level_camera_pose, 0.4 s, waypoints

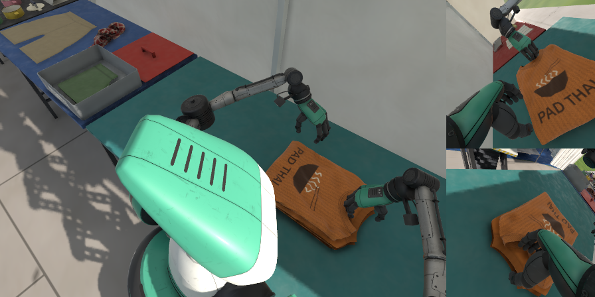R 407 822 382, 20 98 -7, -91 21 35, 57, tips 15 11 124, 21 83 126, 4 83 126, -13 83 122, -28 86 109. L 268 739 659, 0 100 0, -76 0 66, 57, tips 15 -10 125, 21 -82 126, 4 -83 126, -12 -83 122, -27 -86 109. Base. Camera 902, -4 77 63, 100 5 0
R602705346520598493409521535057t500500500i500500500m500500500r500500500l500500500 L567685415500600500424500566057t500500500i500500500m500500500r500500500l500500500 B500500500

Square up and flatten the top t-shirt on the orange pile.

R602710345520598493408521534058m500501499 Lr500501500
